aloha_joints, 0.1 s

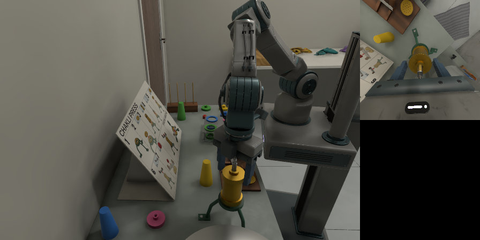R joints -33 44 52 88 -37 67 -145, 283 513 182, 0 0 -100, -85 53 0, 70. Torso joints 524. Base. Camera 291 984 607, 24 -83 -50, -97 -25 -4
[-0.583, 0.760, 0.914, 1.531, -0.639, 1.170, -2.534, 0.64, 0.524, 0.000, 0.000, 0.000]

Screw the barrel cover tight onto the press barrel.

[-0.546, 0.795, 0.990, 1.532, -0.701, 1.198, -2.851, 0.27, 0.524, 0.000, 0.000, 0.000]
